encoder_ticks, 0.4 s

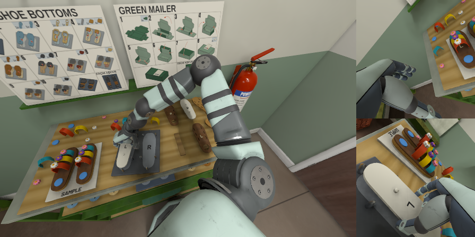R joints 121 29 50 113 25 3 -58, 479 -41 935, -1 1 -100, 62 78 0, 36, tips 13 7 105, 13 73 105, 6 37 56, -9 35 50. L joints 158 -10 -54 118 -50 -14 -13, 448 357 1106, 0 0 -100, -100 0 0, 81, tips 13 10 103, 18 -89 104, 3 -89 105, -11 -90 102. Torso joints 723. Base. Head -41 49. Camera 113 -51 1453, 49 -43 -76, -66 -75 0
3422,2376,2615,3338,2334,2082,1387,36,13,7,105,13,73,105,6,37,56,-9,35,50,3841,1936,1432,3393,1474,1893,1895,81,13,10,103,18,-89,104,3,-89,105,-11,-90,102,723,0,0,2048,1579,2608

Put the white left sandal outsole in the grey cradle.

3390,2371,2600,3333,2312,2109,1368,21,13,9,105,13,69,105,5,37,57,-9,35,50,3841,1936,1432,3393,1474,1893,1895,81,13,10,103,18,-89,104,3,-89,105,-11,-90,102,723,0,0,2048,1579,2608
